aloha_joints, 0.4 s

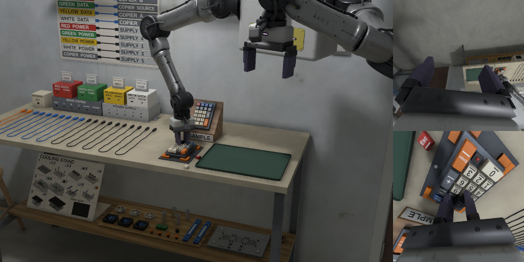R joints -1 75 -83 112 9 -37 18, 71 -421 49, 0 0 -100, 89 -46 0, 25. L joints 77 41 -58 102 85 -115 57, 523 225 538, 0 0 -100, 0 -100 0, 94. Torso joints 587. Base. Camera 1516 783 800, -74 -58 -35, -62 79 1
[1.349, 0.709, -1.009, 1.778, 1.481, -2.009, 1.002, 1.00, -0.025, 1.316, -1.450, 1.956, 0.156, -0.647, 0.323, 0.27, 0.587, 0.000, 0.000, 0.000]

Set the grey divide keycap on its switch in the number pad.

[1.349, 0.709, -1.009, 1.778, 1.481, -2.009, 1.002, 1.00, -0.021, 1.318, -1.450, 1.957, 0.162, -0.647, 0.318, 0.32, 0.587, 0.000, 0.000, 0.000]
